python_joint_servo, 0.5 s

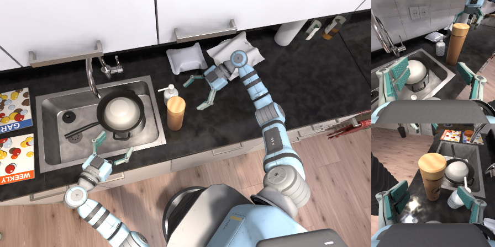R joints 31 52 65 -80 97 102, 441 -364 233, 29 77 -57, 93 -36 -1, 106. L joints 41 -5 65 62 -82 -69, 540 -33 231, 21 -91 -35, -97 -23 -1, 106. Torso joints 502. Camera 260 3 1052, 15 -30 -94, -78 -62 7
right.servo_j([0.534, 0.902, 1.137, -1.399, 1.690, 1.788])
right.gripper.move(0.106)
left.servo_j([0.723, -0.082, 1.140, 1.086, -1.434, -1.207])
left.gripper.move(0.106)
torso.move(0.502)

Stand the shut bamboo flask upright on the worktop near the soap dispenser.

finish()
